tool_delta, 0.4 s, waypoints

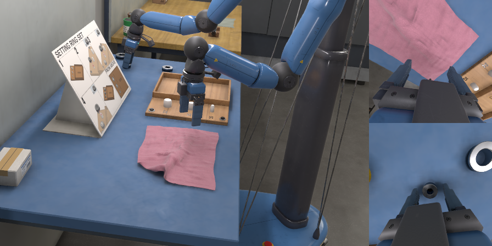R -211 698 2034, -21 98 2, 12 0 99, 63. L 67 620 1337, 0 100 0, -37 0 93, 94. Base. Camera 722, 4 44 90, 100 -8 0

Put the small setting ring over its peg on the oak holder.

R498500508500500500500 L500500500 B500500500
